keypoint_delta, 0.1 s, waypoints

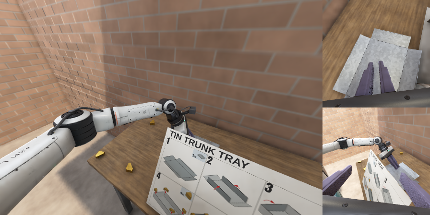R 302 171 39, -64 36 68, 76 35 54, 128. L 169 454 379, 57 82 -4, -8 1 -100, 14. Base. Camera 530, 0 54 84, 100 0 0

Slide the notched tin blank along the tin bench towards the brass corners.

R501499500 L508540497499499494502499494 B501500500
